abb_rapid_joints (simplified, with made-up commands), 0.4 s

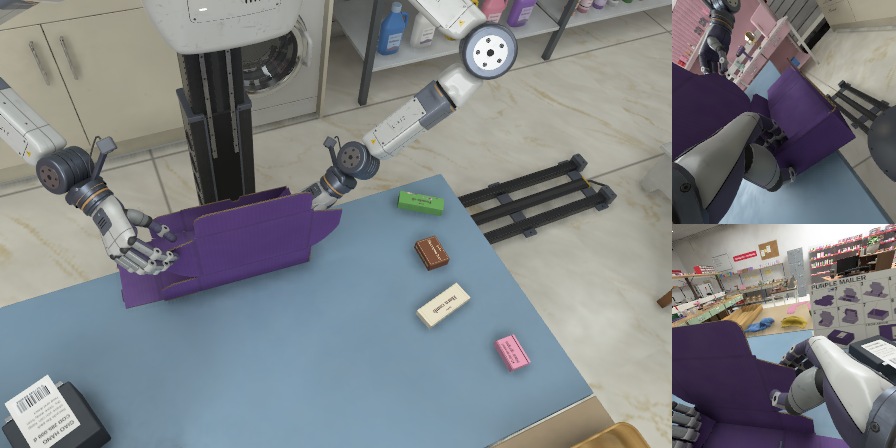R joints -44 48 -5 122 7 -3 81, 345 -220 1013, 30 72 -62, 95 -25 17, 33, tips 15 23 124, 21 71 126, 4 71 125, -12 72 122, -27 74 109. L joints 61 36 -130 103 -36 -7 74, 303 49 866, 12 -17 -98, 8 98 -16, 34, tips 15 -24 124, 21 -73 125, 4 -73 125, -13 -70 122, -28 -71 109. Torso joints 917. Base. Camera 916 -236 1856, -49 31 -81, 42 90 9
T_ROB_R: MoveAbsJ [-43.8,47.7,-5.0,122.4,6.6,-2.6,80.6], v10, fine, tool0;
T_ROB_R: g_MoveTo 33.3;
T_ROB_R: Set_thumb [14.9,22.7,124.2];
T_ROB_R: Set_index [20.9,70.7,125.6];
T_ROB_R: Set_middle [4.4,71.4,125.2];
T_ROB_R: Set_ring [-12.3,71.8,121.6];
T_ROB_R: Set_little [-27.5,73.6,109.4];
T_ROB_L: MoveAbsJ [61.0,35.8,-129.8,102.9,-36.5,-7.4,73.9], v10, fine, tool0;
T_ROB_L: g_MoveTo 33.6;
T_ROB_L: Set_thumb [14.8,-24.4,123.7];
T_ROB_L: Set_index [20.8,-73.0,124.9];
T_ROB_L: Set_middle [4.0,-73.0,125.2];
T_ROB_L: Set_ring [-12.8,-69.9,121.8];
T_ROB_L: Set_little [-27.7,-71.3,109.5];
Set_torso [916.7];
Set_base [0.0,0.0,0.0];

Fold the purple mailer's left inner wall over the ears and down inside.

T_ROB_R: MoveAbsJ [-43.7,47.7,-5.1,122.5,6.6,-2.7,80.6], v10, fine, tool0;
T_ROB_R: g_MoveTo 33.6;
T_ROB_R: Set_thumb [15.0,22.2,124.2];
T_ROB_R: Set_index [20.9,70.9,125.0];
T_ROB_R: Set_middle [3.9,71.8,125.5];
T_ROB_R: Set_little [-27.0,73.8,109.4];
T_ROB_L: MoveAbsJ [68.1,26.4,-141.8,103.5,-26.8,-18.8,73.8], v150, fine, tool0;
T_ROB_L: g_MoveTo 22.2;
T_ROB_L: Set_thumb [15.3,-32.3,122.7];
T_ROB_L: Set_index [20.8,-67.2,124.4];
T_ROB_L: Set_middle [4.0,-69.6,124.7];
T_ROB_L: Set_ring [-12.8,-67.8,121.3];
T_ROB_L: Set_little [-27.8,-68.9,109.5];
Set_base [0.0,0.1,0.0];
